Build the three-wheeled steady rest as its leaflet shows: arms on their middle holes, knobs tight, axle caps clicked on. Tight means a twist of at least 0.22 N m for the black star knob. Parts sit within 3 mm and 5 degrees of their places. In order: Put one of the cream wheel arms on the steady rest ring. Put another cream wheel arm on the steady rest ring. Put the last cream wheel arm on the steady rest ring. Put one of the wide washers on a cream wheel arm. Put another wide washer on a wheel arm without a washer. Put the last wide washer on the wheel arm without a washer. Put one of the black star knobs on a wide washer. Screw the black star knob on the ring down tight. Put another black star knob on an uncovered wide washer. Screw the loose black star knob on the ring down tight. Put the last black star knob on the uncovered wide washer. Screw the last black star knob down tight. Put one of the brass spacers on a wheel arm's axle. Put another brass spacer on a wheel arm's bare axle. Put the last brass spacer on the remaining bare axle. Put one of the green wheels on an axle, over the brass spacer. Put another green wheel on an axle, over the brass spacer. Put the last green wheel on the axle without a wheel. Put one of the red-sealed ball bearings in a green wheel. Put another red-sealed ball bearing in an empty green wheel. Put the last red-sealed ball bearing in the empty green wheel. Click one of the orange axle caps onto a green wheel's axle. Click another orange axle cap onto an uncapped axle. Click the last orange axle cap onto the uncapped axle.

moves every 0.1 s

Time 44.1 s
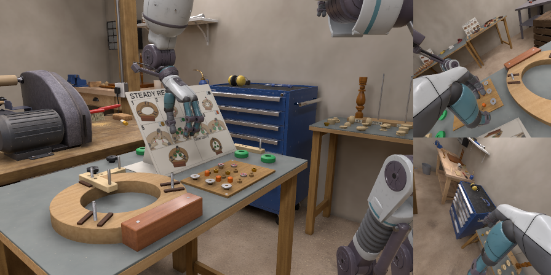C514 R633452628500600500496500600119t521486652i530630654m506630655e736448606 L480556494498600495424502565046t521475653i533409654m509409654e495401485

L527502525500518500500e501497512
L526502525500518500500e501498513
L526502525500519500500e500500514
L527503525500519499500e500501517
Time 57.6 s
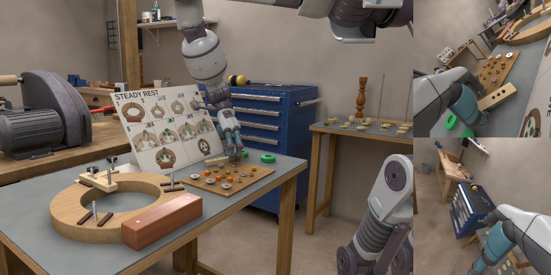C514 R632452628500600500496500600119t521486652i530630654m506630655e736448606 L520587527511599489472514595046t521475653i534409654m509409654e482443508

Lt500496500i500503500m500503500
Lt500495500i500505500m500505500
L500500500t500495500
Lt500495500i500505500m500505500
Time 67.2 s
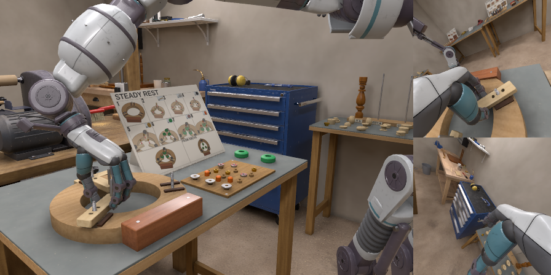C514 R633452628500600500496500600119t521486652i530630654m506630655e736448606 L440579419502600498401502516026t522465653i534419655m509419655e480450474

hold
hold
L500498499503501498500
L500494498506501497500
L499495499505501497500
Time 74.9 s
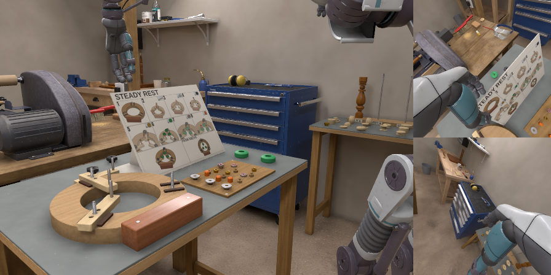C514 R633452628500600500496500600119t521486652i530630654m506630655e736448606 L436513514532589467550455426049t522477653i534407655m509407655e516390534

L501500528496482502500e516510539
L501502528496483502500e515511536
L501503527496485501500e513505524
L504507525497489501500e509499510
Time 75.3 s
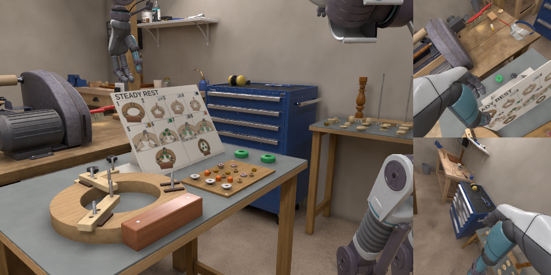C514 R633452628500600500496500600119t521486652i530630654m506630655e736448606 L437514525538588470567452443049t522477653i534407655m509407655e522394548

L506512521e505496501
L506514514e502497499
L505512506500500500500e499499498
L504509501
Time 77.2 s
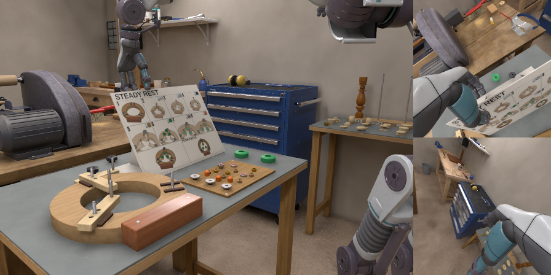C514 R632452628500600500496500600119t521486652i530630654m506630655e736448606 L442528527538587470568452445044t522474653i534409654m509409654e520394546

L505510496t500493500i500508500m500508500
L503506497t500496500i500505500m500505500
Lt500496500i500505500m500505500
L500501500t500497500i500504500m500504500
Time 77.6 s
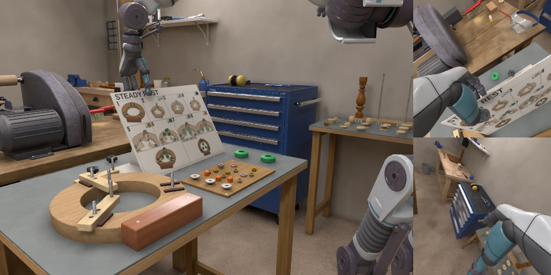C514 R633452628500600500496500600119t521486652i530630654m506630655e736448606 L444532526538587470568452445032t522469653i534416654m509416655e519395545

Li500505500m500505500
Lt499496500i500504500m500504500
Lt499496500i500503500
Lt500498500i500501500
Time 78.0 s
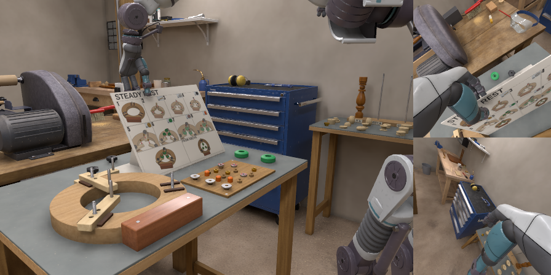C514 R633452628500600500496500600119t521486652i530630654m506630655e736448606 L444532526538587470568452445023t521464653i534421654m509421655e518395545

Lt501494499i500503500m500504499
Lt501500500i500499500m500501500
Lt500496499i500502499m500502499
Lt500501500i500501500m500501500
Lt499497500i500504500m500504500
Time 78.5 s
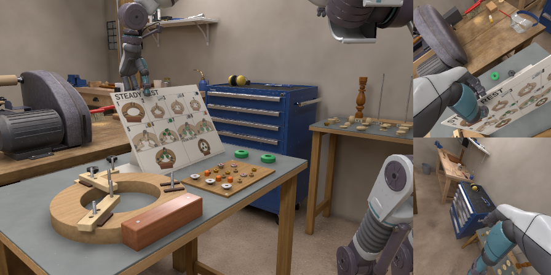C514 R633452628500600500496500600119t521486652i530630654m506630655e736448606 L444532526538587470568452445017t522461653i534423654m509424654e518395545

hold
Li500504500m500504500
Lt500497500i500504500m500505500
Lt500497500i500504500
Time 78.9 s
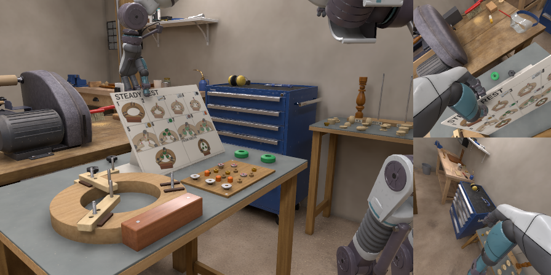C514 R633452628500600500496500600119t521486652i530630654m506630655e736448606 L444532526538588470568452445011t521459653i534427654m509428654e518395545

Lt500497500i500504500m500505500
Lt500497500i500504500m500505500
Lt500497500i500504500m500500501
Lt500497500i500505500m500499500
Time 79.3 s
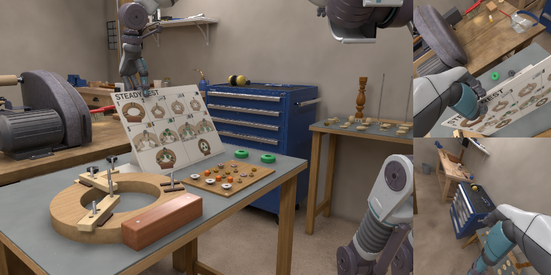C514 R633452628500600500496500600119t521486652i530630654m506630655e736448606 L444532526538588470568452445002t521455653i534432655m509433655e518395545

Lt500496500
Lt500498499i499501499m500503498
Lt501493498i499503498m499506498
Lt501489496i498506497m499508497
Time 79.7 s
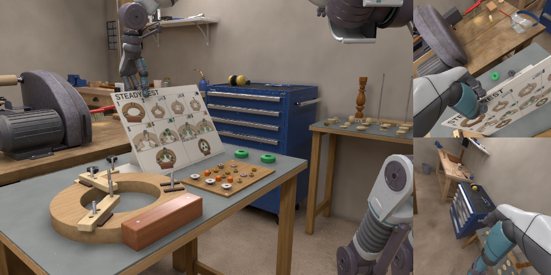C514 R633452628500600500496500600119t521486652i530630654m506630655e736448606 L444532526538587470568452445000t521453653i534433655m509433654e518395545

Lt501488496
Lt501488496i498507498
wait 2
L501500500
L502499501
L504499502
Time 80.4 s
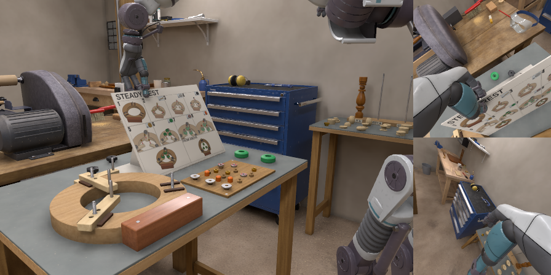C514 R632452628500600500496500600119t521486652i530630654m506630655e736448606 L444532526538588470568452445000t521453653i533434655m509434654e519395545

L506499503
L509499504
L511499506500501500500
L512499507
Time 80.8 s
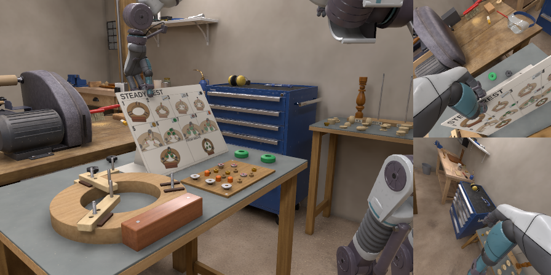C514 R632452628500600500496500600119t521486652i530630654m506630655e736448606 L447532528538588470568452445000t521453653i533434655m509434654e521393546

L513499507e507492500
L512500507e506490496
L511500506500501500500e504491494
L510500505e503491493
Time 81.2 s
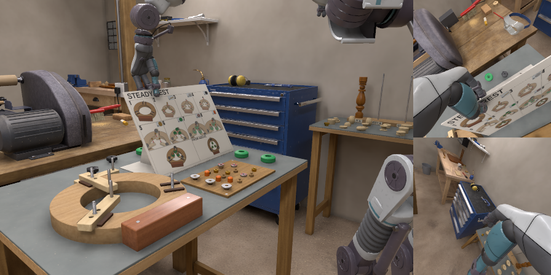C514 R633452628500600500496500600119t521486652i530630654m506630655e736448606 L453532531537588469568452444000t521453653i533434655m509434654e523389545

L508499505e502491491
L505499504e501493491
L504501501e499496493
Le499497495
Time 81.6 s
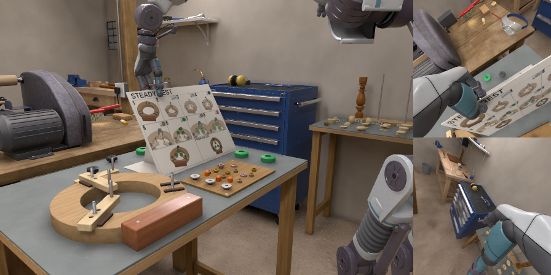C514 R633452628500600500496500600119t521486652i530630654m506630655e736448606 L455532532537588469567452444000t521453653i533434655m509434654e523386541

hold
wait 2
Lt501491497i500504498m500504498
Lt500497499i500501499m500502499
Lt500501500i500499500m500499500
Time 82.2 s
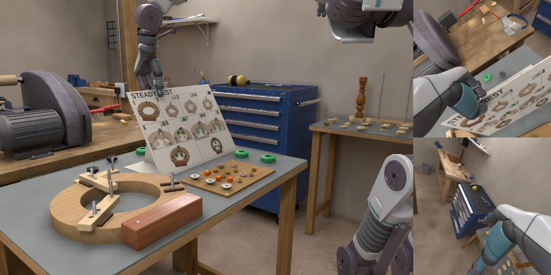C514 R633452628500600500496500600119t521486652i530630654m506630655e736448606 L455532532537588469567452444000t521454653i533433654m509433654e523386540

hold
Lt500501500i499499500m500499500
Lt500501500m500499500
Lt500503500i500497500m500497500
Lt500507500i500492500m500492500
Lt500510500i501489500m500489500
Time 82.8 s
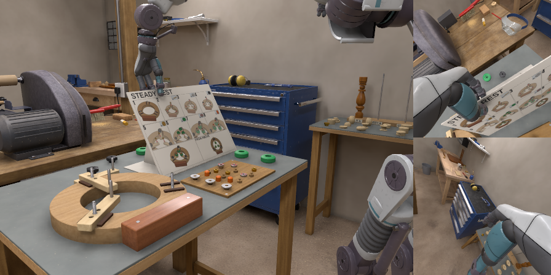C514 R633452628500600500496500600119t521486652i530630654m506630655e736448606 L455532532537588469567452444011t521459653i533428654m509427654e523386540

Lt500512500i501487500m500487500
Lt500512500i501488500m500488500
Lt500509500i500490500m500490500
Lt501505500
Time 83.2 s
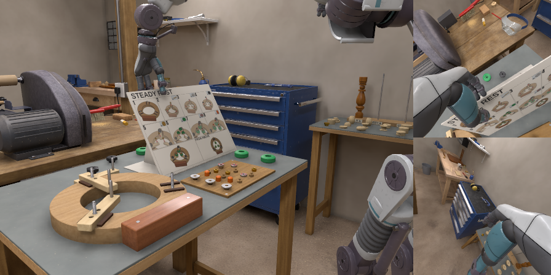C514 R633452628500600500496500600119t521486652i530630654m506630655e736448606 L455532532537588469567452444038t521472653i534413654m509413654e523386540

Lt501501500
L500499500
L499497501
L497493503e502496497
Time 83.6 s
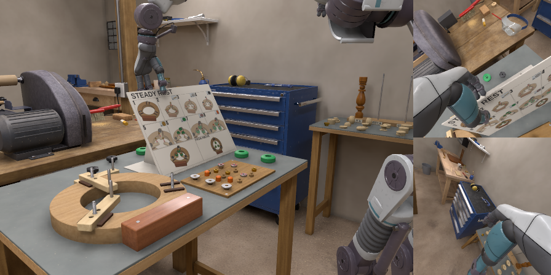C514 R633452628500600500496500600119t521486652i530630654m506630655e736448606 L455531532537588469567452444040t522472653i533412654m509412654e523386541

L494487504e502491489
L493482505e502487482
L492479506502500503500e502482472
L491477506505500506500e502477461
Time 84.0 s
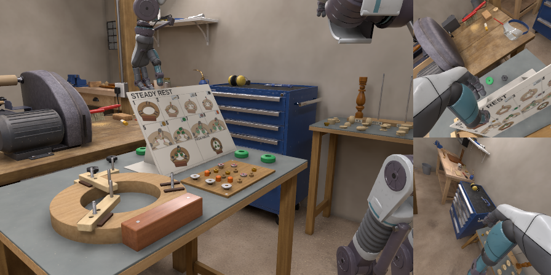C514 R632452628500600500496500600119t521486652i530630654m506630655e736448606 L452524535535589471569455443040t522472653i533412654m509411654e524381533

L491478502508500509500e502475450
L490481497510500512500e501477442
L490486492511500513500e499482436
L489489489511500513500e496488429
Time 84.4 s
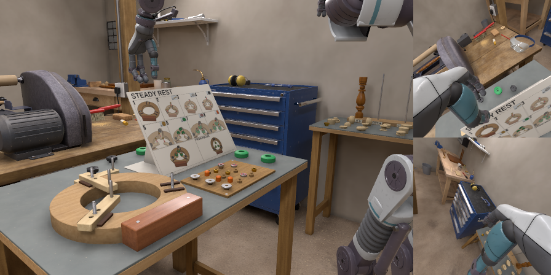C514 R633452628500600500496500600119t521486652i530630654m506630655e736448606 L447517535519597485574476438040t522472653i533412654m509411654e524371510

L490494487509500512500e493495427
L492497488508500510500e492502428
L493498488507500509500e492508428
L493499488506500508500
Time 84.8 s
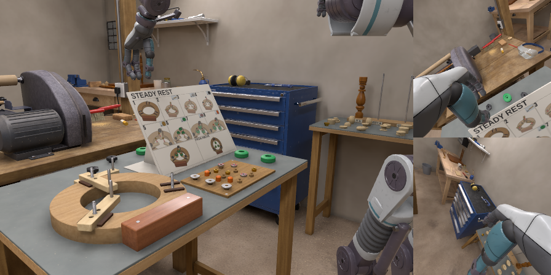C514 R632452628500600500496500600119t521486652i530630654m506630655e736448606 L443516530505600496577494436040t522472653i533412654m509411654e521371480

L494500489505499507500
hold
L500501499501500501500
hold
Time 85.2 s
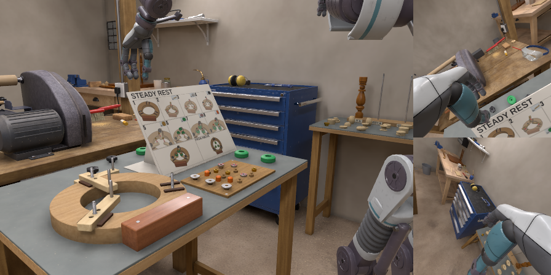C514 R633452628500600501496500600119t521486652i530630654m506630655e736448606 L441516528500600500577500436040t522472653i533412654m509411654e519376464

hold
hold
hold
hold
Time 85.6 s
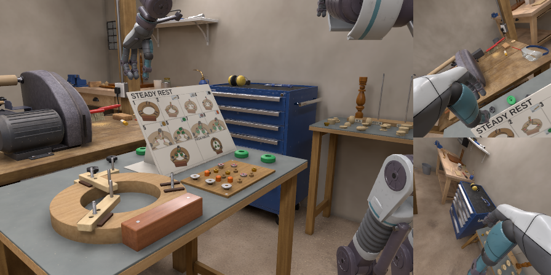C514 R633452628500600500496500600119t521486652i530630654m506630655e736448606 L441516528500600500577500436040t522472653i533412654m509411654e519376464

L499500498
hold
L500500500
hold
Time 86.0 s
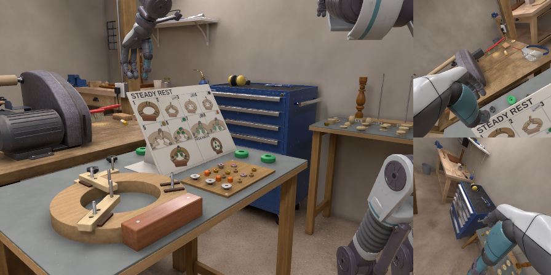C514 R633452628500600500496500600119t521486652i530630654m506630655e736448606 L441516528500600500577500436040t522472653i533412654m509411654e519376463

hold
L500496500t500504500i500496500m500496500
L500492499t500508500i500493500m500493500
L500489496i500493500m500493500
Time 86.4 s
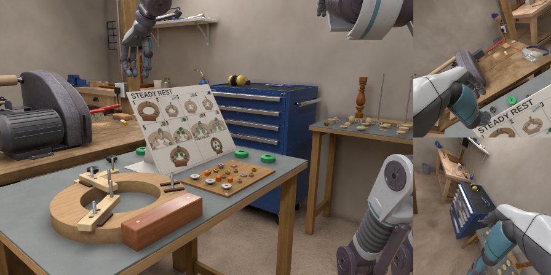C514 R632452628500600500496500600119t521486652i530630654m506630655e736448606 L441514528500600500577500436046t522475653i533408654m509408654e520375464

L500489490500501500500
L499495481500505500500
L495505472500508500500
L487513466500512500500
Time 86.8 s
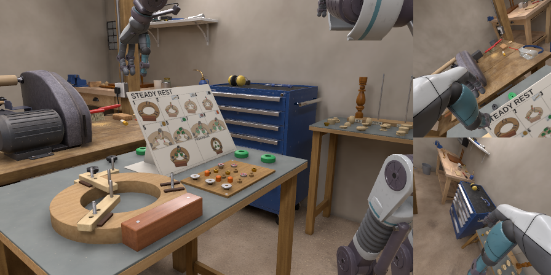C514 R633452628500600500496500600119t521486652i530630654m506630655e736448606 L440513519500600500571500430055t522480653i533404654m509404654e522374460

L478515465500515500500
L470513466500517500500
L465511468500518500500
L466517470500517500500
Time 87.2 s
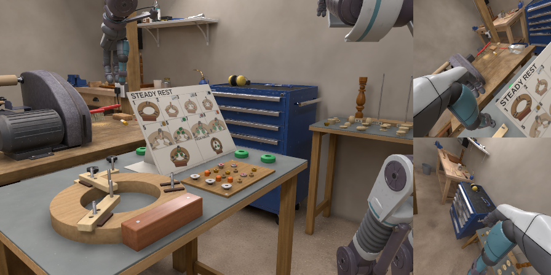C514 R632452628500600500496500600119t521486652i530630654m506630655e736448606 L427518505500600500551500414055t522480653i533404654m509404654e515384452

L471527471500515500500
L480540478500509500500
L488550485500504500500
L494556492
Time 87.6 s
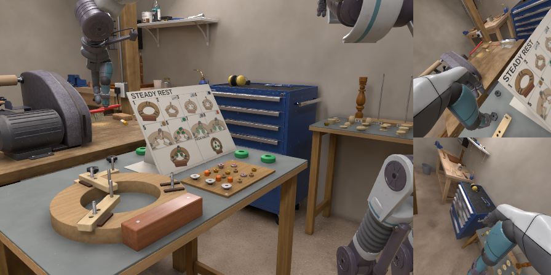C514 R632452628500600501496499600119t521486652i530630654m506630655e736448606 L419536496501600501540500409055t522480653i533404654m509404654e504401447

L497557496
L499556498
L499555498
L499551498e486540494
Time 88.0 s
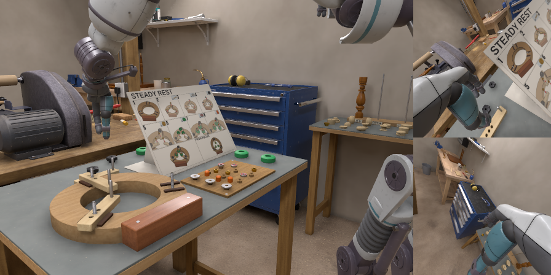C514 R633452628500600500496500600119t521486652i530630654m506630655e736448606 L419557496501600501540500408055t522480653i533404654m509404654e495418445

L499546499e488537495
L500538500e491530497
L501530500e493523499
L501520500e496515500
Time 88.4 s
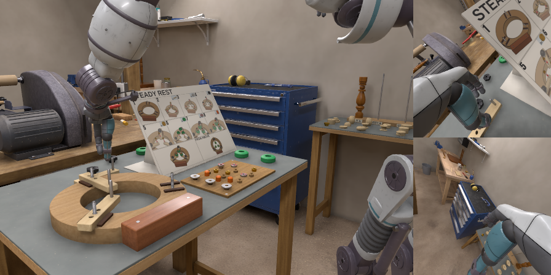C514 R632452628500600500496500600119t521486652i530630654m506630655e736448606 L419574495500600501540500409055t522480653i533404654m509404654e491432444

L500513500e498510499
L500507500e499506499
L500504500e499503500
L500502499e500501500
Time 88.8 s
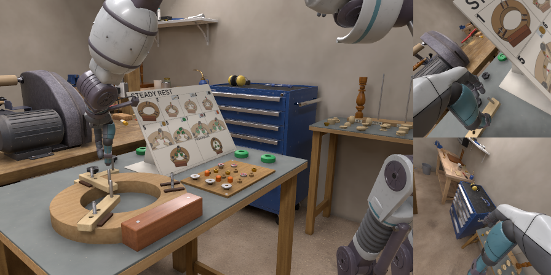C514 R633452628500600500496500600119t521486652i530630654m506630655e736448606 L419578495500600500541500409055t522480653i533404654m509404654e490435444

Le500501500
hold
hold
L500500500
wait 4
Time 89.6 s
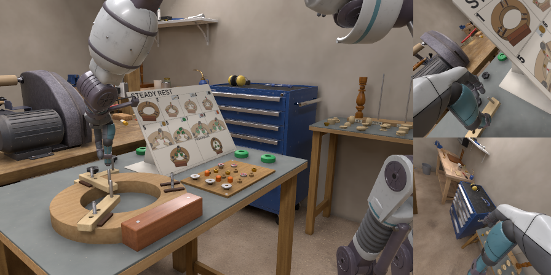C514 R633452628500600500496500600119t521486652i530630654m506630655e736448606 L419578495500600500541500409055t522480653i533404654m509404654e490435444

L500501501
hold
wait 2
L501501501
L502502501
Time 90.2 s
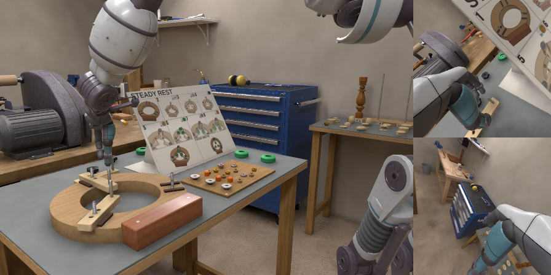C514 R633452628500600500496500600119t521486652i530630654m506630655e736448606 L419578496500600500541500409055t522480653i533404654m509404654e490436444

L502504502
L501505502500499500500
L501507501
L500510501
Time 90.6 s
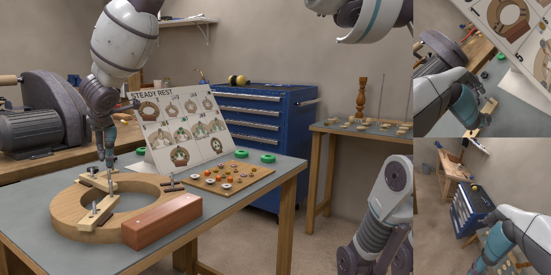C514 R633452628500600500496500600119t521486652i530630654m506630655e736448606 L419580496500600500541500409055t522480653i533404654m509404654e490437444

L500512501
L500514500
L500513500
L500513500
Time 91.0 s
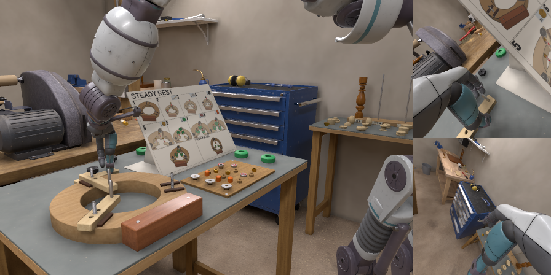C514 R633452628500600500496500600119t521486652i530630654m506630655e736448606 L419585496500600500541500409055t522480653i533404654m509404654e488442445

L500510500
L500507499
L500504500
hold
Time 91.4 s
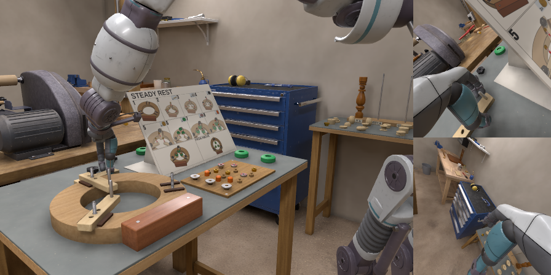C514 R633452628500600500496500600119t521486652i530630654m506630655e736448606 L419589496500600500541500409055t522480653i533404654m509404654e488444445

hold
Lt500497500i500501500m500501500
Lt500494500i500505500m500505500
hold
Li500505500m500505500
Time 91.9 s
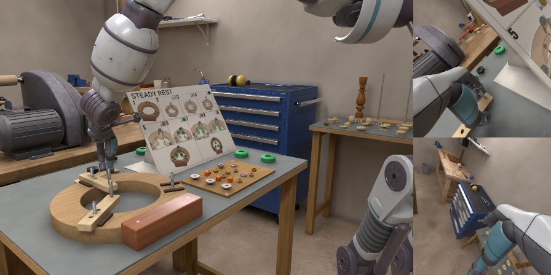C514 R633452628500600500496500600119t521486652i530630654m506630655e736448606 L419589496500600500541500409046t522475653i533408654m509408654e488444445

Lt500497500i500504500m500505500
Li500504500m500505500
Lt500497500i500504500m500505500
Lt500497500i500504500m500505500
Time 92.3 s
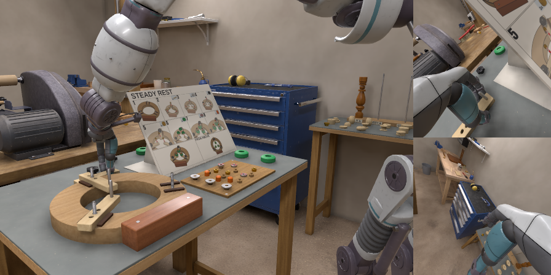C514 R633452628500600500496500600119t521486652i530630654m506630655e736448606 L419589496500600500541500409039t522473653i533412655m509414654e488444445

Lt500502500i500499500m500505500
Li500499500m500505500
Lm500505500
Lm500505500
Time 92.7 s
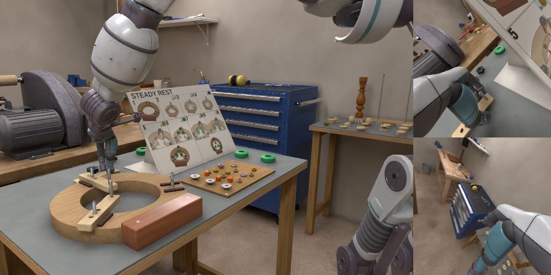C514 R633452628500600500496500600119t521486652i530630654m506630655e736448606 L419589496500600500541500409038t522475653i533412655m509420654e488444445

Lm500505500
Lm500505500
Lm500505500
Lm500505500
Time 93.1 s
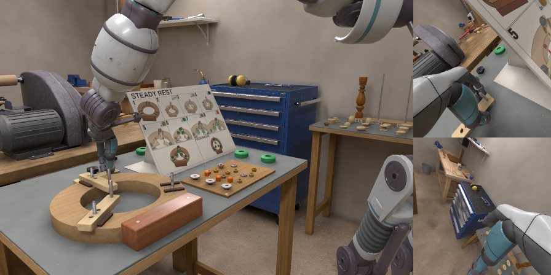C514 R633452628500600500496500600119t521486652i530630654m506630655e736448606 L419589496500600500541500409036t522475653i533412655m509426655e488444445

Lt500495500i500502500m500501499
Lt501486498i500506499m500504497
Lt501477496i499510498m499508496
Lt501477495i499510498m499511495
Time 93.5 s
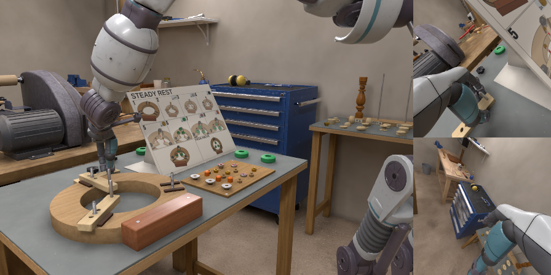C514 R633452628500600500496500600119t521486652i530630654m506630655e736448606 L419589496500600500541500409030t522470653i533415654m509425654e488444445

Lt501477495i499511498m499514495
Lm499515494
hold
Lt502477494
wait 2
L500499500
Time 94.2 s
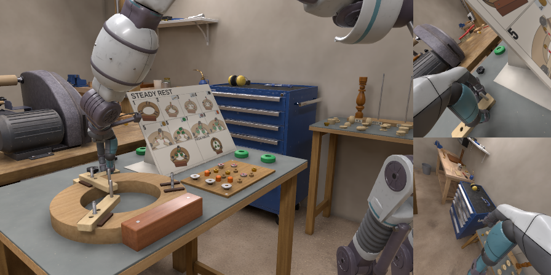C514 R633452628500600500496500600119t521486652i530630654m506630655e736448606 L419589496500600500541500409029t521471653i533417654m508426655e488444445

L500497500
L500494500
L500491500
L500487500
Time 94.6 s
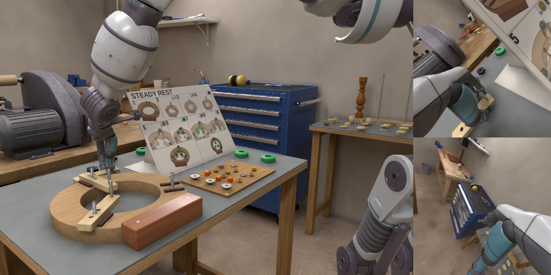C514 R632452628500600500496500600119t521486652i530630654m506630655e736448606 L419587496500600500541500409029t521471653i533417654m508426655e488443445

L500483500
L499478497500496500500
L498475494500491500500
L495474488500487500500
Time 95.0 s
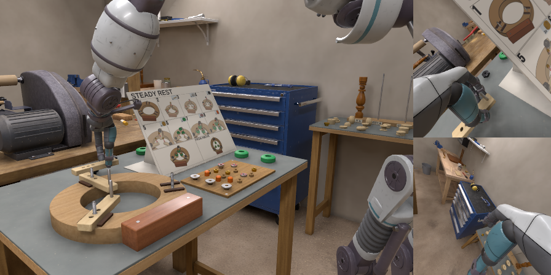C514 R632452628500600500496500600119t521486652i530630654m506630655e736448606 L419579495500600500547500412028t522471653i533417654m508426655e491435443

L493474484500485500500
L492476478500483500500
L491479475500482500500
L491482473500481500500
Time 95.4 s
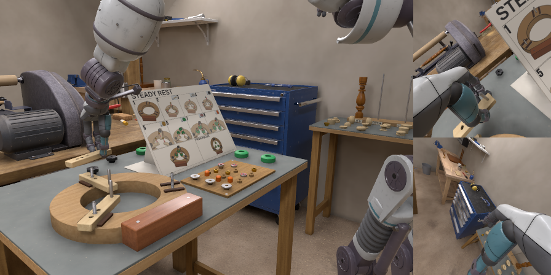C514 R633452628500600500496500600119t521486652i530630654m506630655e736448606 L415569487500600500567500426028t522470653i533418654m508426655e496426437

L492484473500480500500
L494487474500480500500
L496488475500481500500
L498490476500481500500
